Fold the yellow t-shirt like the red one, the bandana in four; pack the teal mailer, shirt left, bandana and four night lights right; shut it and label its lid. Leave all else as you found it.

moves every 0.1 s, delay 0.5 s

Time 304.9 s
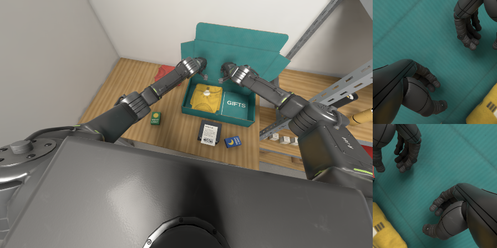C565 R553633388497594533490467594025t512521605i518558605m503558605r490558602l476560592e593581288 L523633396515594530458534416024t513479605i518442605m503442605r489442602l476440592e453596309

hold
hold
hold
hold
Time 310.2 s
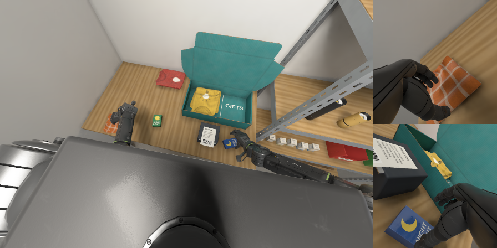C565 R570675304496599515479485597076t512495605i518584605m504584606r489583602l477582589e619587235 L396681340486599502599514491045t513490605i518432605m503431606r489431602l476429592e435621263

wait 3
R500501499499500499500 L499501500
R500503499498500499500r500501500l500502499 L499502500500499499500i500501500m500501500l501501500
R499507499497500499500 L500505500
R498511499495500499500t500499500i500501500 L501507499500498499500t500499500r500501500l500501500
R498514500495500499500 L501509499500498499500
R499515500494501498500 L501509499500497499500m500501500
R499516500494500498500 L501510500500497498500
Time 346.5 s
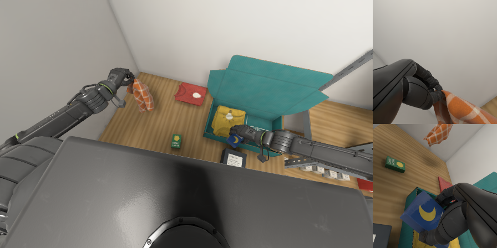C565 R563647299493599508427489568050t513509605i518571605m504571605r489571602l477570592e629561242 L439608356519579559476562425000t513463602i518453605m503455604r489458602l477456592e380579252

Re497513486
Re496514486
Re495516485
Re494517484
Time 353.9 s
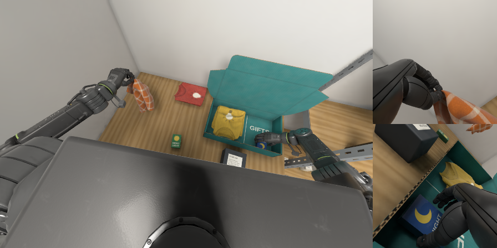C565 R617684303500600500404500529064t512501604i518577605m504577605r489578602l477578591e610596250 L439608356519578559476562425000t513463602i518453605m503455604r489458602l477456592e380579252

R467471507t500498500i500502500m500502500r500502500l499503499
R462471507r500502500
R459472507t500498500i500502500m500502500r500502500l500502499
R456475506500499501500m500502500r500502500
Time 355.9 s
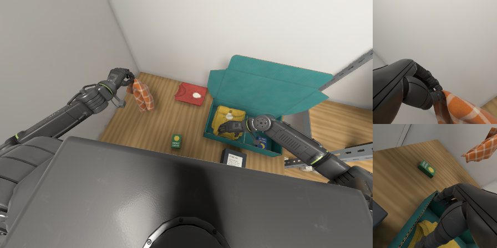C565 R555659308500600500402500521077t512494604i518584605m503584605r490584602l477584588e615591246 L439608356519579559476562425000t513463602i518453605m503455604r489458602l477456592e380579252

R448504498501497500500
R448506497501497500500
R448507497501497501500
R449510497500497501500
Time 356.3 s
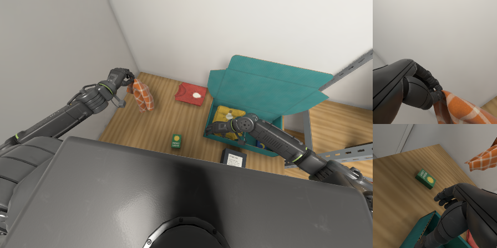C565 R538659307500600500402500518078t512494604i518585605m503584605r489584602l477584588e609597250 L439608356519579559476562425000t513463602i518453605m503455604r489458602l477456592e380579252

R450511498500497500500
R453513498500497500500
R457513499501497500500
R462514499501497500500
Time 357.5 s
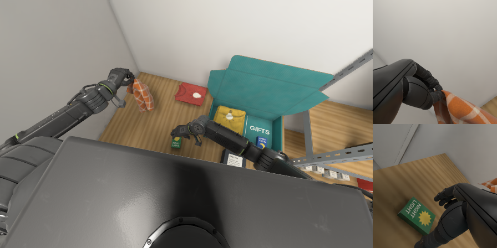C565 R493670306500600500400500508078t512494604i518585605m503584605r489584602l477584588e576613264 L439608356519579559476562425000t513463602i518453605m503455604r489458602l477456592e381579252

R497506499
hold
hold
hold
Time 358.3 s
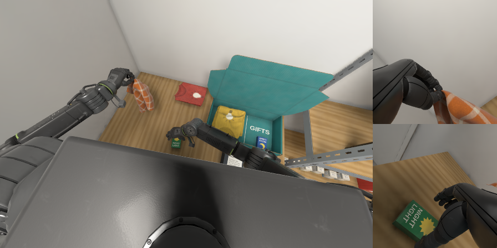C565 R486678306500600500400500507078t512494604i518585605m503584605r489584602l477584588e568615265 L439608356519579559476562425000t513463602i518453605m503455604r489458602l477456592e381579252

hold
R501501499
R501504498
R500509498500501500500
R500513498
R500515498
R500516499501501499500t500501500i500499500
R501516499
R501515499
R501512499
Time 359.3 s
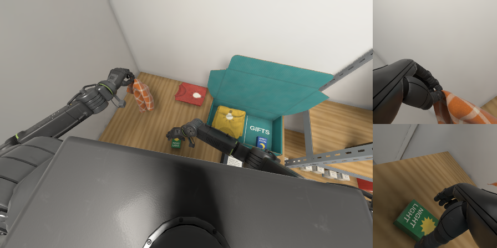C565 R486679306500600500400500508078t512494604i518585605m503584605r489584602l477584588e567615265 L439608356519579559476562425000t513463602i518453605m503455604r489458602l477456592e381579252

R500509499
hold
hold
R501500499
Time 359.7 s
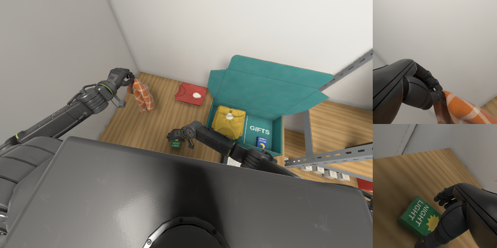C565 R486684306500600500400500509076t512495604i518584605m503584605r489584602l477584588e565616264 L439608356519579559476562425000t513463602i518453605m503455604r489458602l477456592e381579252

Rt500503500i500496500m500497500r500498500l500498501
Rt500505500i500494500m500495500r500496500l500496502
Rt500502500i500498500m500499500r500495500
Rt500507501i500496501m500498501
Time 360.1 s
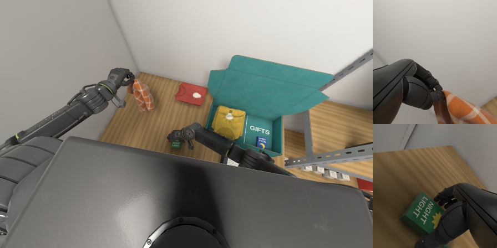C565 R486688306500600500400500509076t512495604i518584605m503584605r489584602l477584588e563616264 L439608356519579559476562425000t513463602i518453605m503455604r489458602l477456592e381579252

Rt500502500i500496500m500497500r500499500l500498501
Rt500504500i500495500m500495500r500496500l500496502
Rm500495500
Rm500499500r500496500
Rt500508500i500495500m500498500
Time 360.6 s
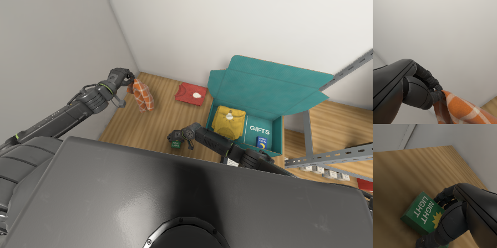C565 R486688306500600500400500509068t512499604i518579605m503580605r490581602l477580590e563616264 L439608356519579559476562425000t513463602i518453605m503455604r489458602l477456592e381579252

Rt501515500i500491500m500496500
Rr500495500l500496500
Rt501515498i499490499m500495499r500493500l500494500
Ri499489499
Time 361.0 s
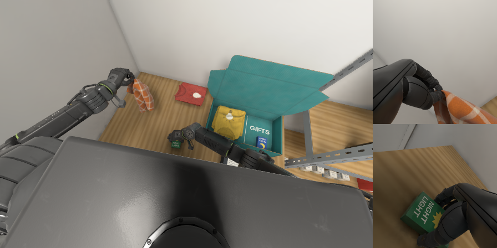C565 R486688306501600500400500509060t512503605i518574605m503576605r490577602l477577591e563616264 L439608356519579559476562425000t513463602i518453605m503455604r489458602l477456592e381579252

Rt501517497i499487499m500495499r500499500l500496500
Ri500487499m500495500r500499500
hold
hold
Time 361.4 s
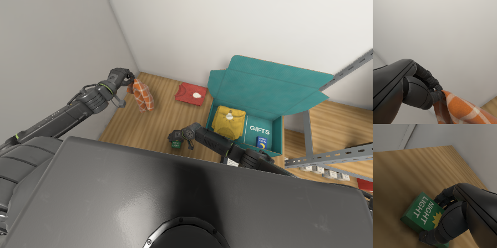C565 R486688306501600500400500509051t513509605i518572605m504573605r490574602l477575592e563616264 L439608356519579559476562425000t513463602i518453605m503455604r489458602l477456592e381579252

R501498499
R501496499
R501491499
R502487499500501501500
R503482499
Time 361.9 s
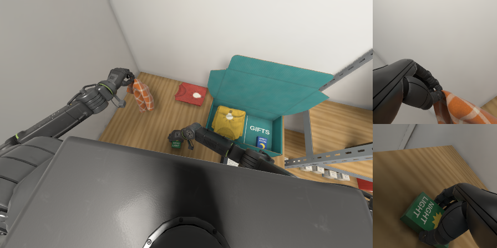C565 R486688306501600500400500509050t513509604i518571605m503572605r489572602l477568592e563616264 L439608356519579559476562425000t513463602i518453605m503455604r489458602l477456592e381579252

R504478499
R506475499t499518497
R508474499
R512475499499501500500
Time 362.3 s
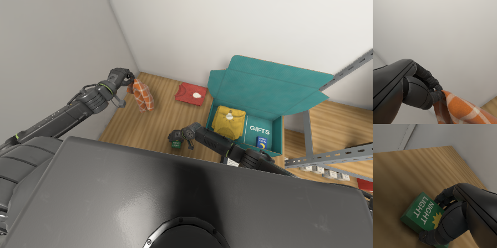C565 R486687306501600500400501509050t513509604i518571605m503572605r489572602l477568592e564616264 L439608356519579559476562425000t513463602i518453605m503455604r489458602l477456592e381579252

R517476499
R525475498499502500500
R533475498500502500500t502518498i500488499
R542475498500503500500
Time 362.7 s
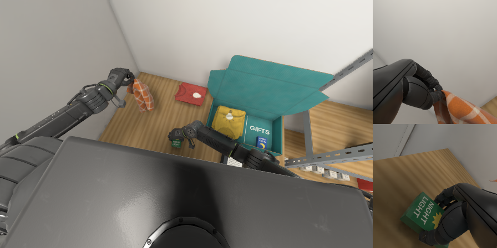C565 R487681306500600500400500510050t513509604i518571605m503572605r489572602l477568592e568615264 L439608356519578559476562425000t513463602i518453605m503455604r489458602l477456592e381579252

R548477498500503500500
R553479498
R556481498500502500500
R557484498500503500500
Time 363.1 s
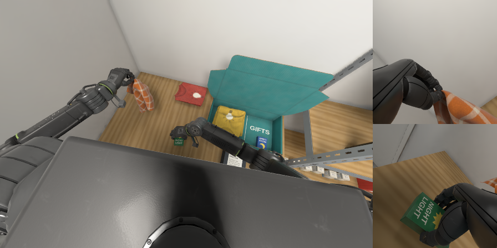C565 R492672306500600500401500511050t511509604i518571605m503572605r489572603l477568592e574614263 L439608356519578559476562425000t513463602i518453605m503455604r489458602l477456592e381579252

R558487498
R557491499499503500500
R555495500499502500500
R553497501499503500500
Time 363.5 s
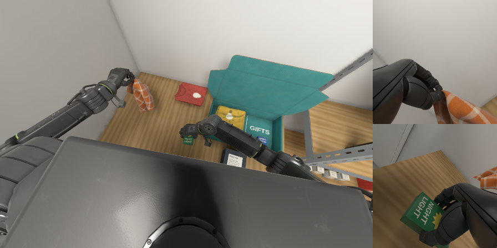C565 R507664306500600500401500514050t512509604i518571605m503572605r489572603l477568592e588610260 L439608356519578559476562425000t513463602i518453605m503455604r489458602l477456592e381579252

R552499502500503500500
R552499503500503500500
R553500503500503500500
R554500504500503500500
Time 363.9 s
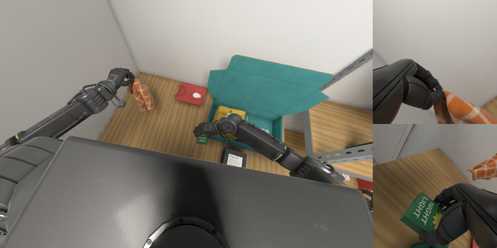C565 R525660306500600500401500517050t512509604i518571605m503572605r489572603l477568592e602603254 L439608356519578559476562425000t513463602i518453605m503455604r489458602l477456592e381579252

R554501504500503500500
R553501505500503499500
R552501504500503499500
R551500504500503499500
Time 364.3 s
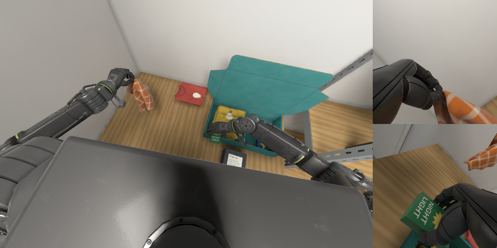C565 R543659307499600500402499520050t512509604i518571605m503572605r489572603l477568592e611596249 L439608356519578559476562425000t513463602i518453605m503455604r489458602l477456592e380579252

R550500502500503500500
R548501501500503500500
R546503499500503500500
R545510497
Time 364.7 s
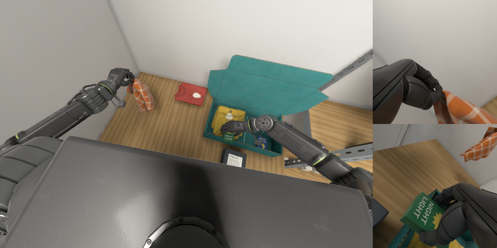C565 R561659308499600500403499524050t512509604i518571605m503572605r489572603l477568592e616590244 L439608356519578559476562425000t513463602i518453605m503455604r489458602l477456592e380579252

R545517496500502499500
R540526496
R534531496e492511506
R523532496500501500500e490513508
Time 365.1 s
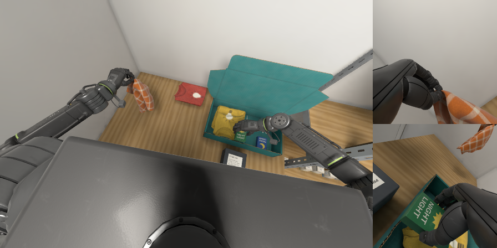C565 R578659310499600500404499527050t512509604i518571605m503572605r489572603l477568592e619586241 L439608356519578559476562425000t513463602i518453605m503455604r489458602l477456592e380579252

R514530496
R506526497
R503523498
R502520499
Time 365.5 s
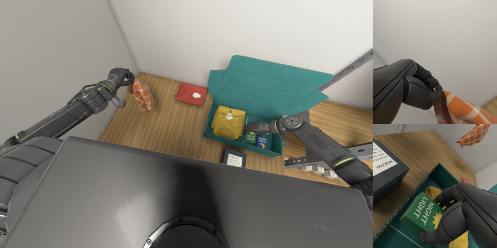C565 R592664309499600500404499529050t512509604i518571605m503572605r489572603l477568592e619586241 L439608356519579559476562425000t513463602i518453605m503455604r489458602l477456592e380579252

R501516499
R500512499
R500507499
R499504499
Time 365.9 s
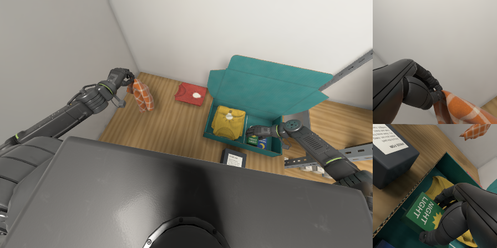C565 R599674308498600500405499530050t512509604i518571605m503572605r489572603l477568592e616591243 L439608356519579559476562425000t513463602i518453605m503455604r489458602l477456592e380579252

hold
hold
hold
Rt503518498i499488499r501498499
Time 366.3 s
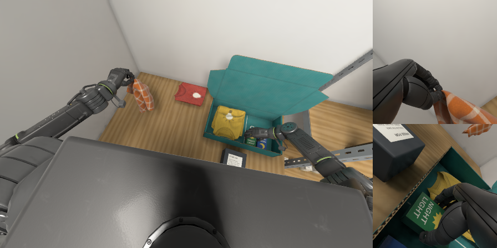C565 R599681308499600500405499530050t512509604i518571605m503572605r489572603l477568592e613594245 L439608356519579559476562425000t513463602i518453605m503455604r489458602l477456592e380579252

R500501499501500499500
R501504499
R501506499
R501507499500500499500t500518498r500498500
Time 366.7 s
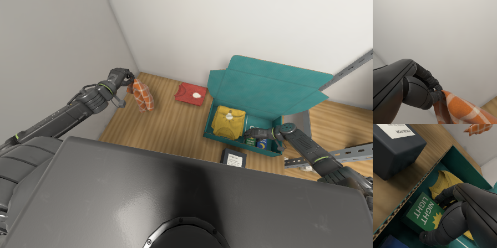C565 R599682308499600500405499530050t512509604i518571605m503572605r489572603l477568592e612595246 L439608356519579559476562425000t513463602i518453605m503455604r489458602l477456592e380579252

R501506499
R501506499
R501506499
R503505498
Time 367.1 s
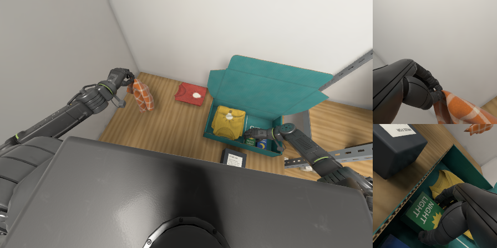C565 R599683308500600500405500530050t514509604i518571605m503571605r490571602l477568592e612595246 L439608356519579559476562425000t513463602i518453605m503455604r489458602l477456592e380579252

R503504498
R504503498
hold
Rt499518498
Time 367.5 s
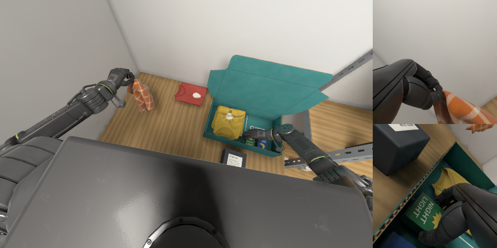C565 R600686308500600500405500530050t513509604i518571605m503571605r490571602l477568592e610596247 L439608356519579559476562425000t513463602i518453605m503455604r489458602l477456592e380579252

hold
hold
R499500499t500509500i500494500m500498500r500499500
R498499499500499500500t501500500i500501500m500499500r500499500 L501499499499501500500
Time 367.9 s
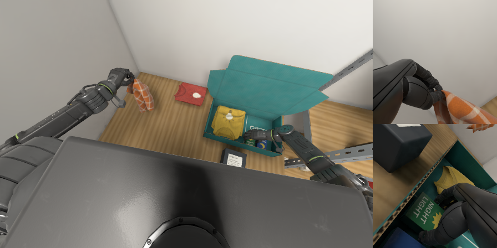C565 R601687308500600500405500530050t513509604i518571605m503571605r490571602l477568592e609597248 L439608356519579559476562425000t513463602i518453605m503455604r489458602l477456592e380579252

Rt501499500m500501500r500501500l500501500 L503499499498502501500
Rt501499500i500502500m500502500r500502500l500502500 L504499499498503502500
Rt500499500i500502500m500503500r500503500l500503500 L506498499497504502500
R500498499t500498500i500503500m500503500r500503500l500503500 L508498499496505503500
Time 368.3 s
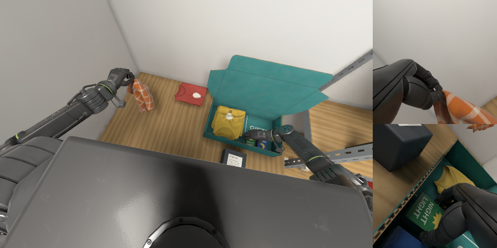C565 R601687308500600500405500530050t512508604i518571605m503571605r490572602l477568592e609598248 L439608356519579559476562425000t513463602i518453605m503455604r489458602l477456592e380579252

R500496499t500496500i500503500m500503500r500503500l500508499 L511497499494506503500
R500494499t500497500 L512497499493507504500
R500492499 L514497499493508505500
R500491499 L516497498492510505500
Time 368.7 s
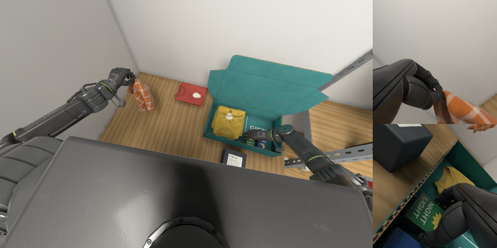C565 R601687308500600500404500529054t513506605i518573605m503573605r490573602l477569592e609598248 L440608356519580557474560425000t513463602i518453605m503455604r489458602l477456592e379577254

R500489499l499500500 L518497498491511506500
R499487499 L519496498490511506500
R499484500500501501500 L519496498489511507500
R499482499i500499500r500499500l500499500 L521496498489512507500
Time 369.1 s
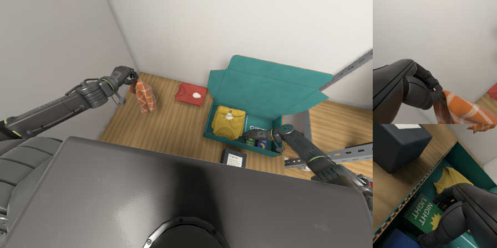C565 R601686308501600500404500529061t513503605i518576605m503576605r490576602l477578591e610597247 L443607355520584550466554423000t513463602i518453605m503455604r489458602l477456592e377569260

R498481499t500505500i500497500m500499500 L524496497489513507500t502486494
R497480499501502501500t500502500i500499500m500498500 L526496497489513506500
R495479499t500504500i500498500 L526496497488513506500i499511496l500501500
R495478499501503502500t499500500i500499500m500500499r500499500l500499501 L526496497489514506500m501504499
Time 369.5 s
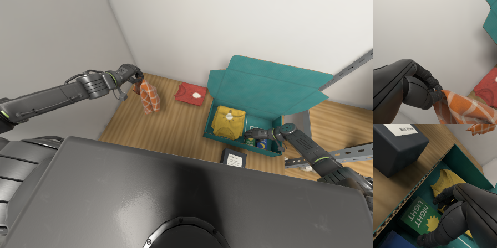C565 R600683308501600500404501529061t513502605i518576605m503576605r490576602l477578591e612595246 L449607355519590539454543423000t513463602i518453605m503455604r489458602l477456592e377560269

R493478499i500500501m500499500l500498501e511485494 L527496496491515505500m501504498
R492479498500503502500t499500500i500499500r500498500l500498501e510486494 L527496495494516504500t502486493
R492481498t501500500i500499500l500499500 L527496495497517503500r500501500
R491482498500503502500t501500500i500500499m500499500 L527496495499517502500
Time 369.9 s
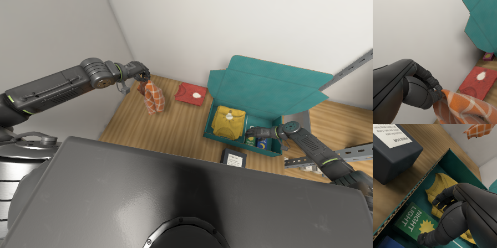C565 R600676308500600500405500531057t513505605i518574605m503575605r490575602l477577591e615592243 L457606354516596524440529425000t513462602i518453605m503455604r489458602l477456592e379564276

R491483498500503502500t500503500i500499500m500499500 L527497495500518501500
R491484498500503503500t500499500i500499500 L527497495500518500500
R491486498499504504500t499500500m500499500l500501500 L528497495500518500500
R491487499499504505500t500501500r500499500l499502499 L528497495500518500500
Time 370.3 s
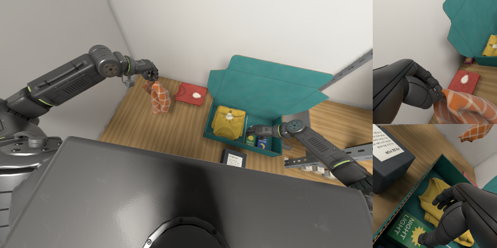C565 R597669307499600501406498534055t512506605i518573606m503574605r490574602l477575592e619587240 L466605353513598512427518434000t513462602i517453605m504455604r489458602l477457592e385571284

R490487499499505505500t500501500m500499500l499503499 L529497495500518500500
R489487498499504505500t500499500l499501499 L529497495500518500500m500505498
R489488497499505505500t500501500m500499500l500499500 L530497494500518500500
R488489497498505506500t500499500r500499500l500501499 L530497494500518500500
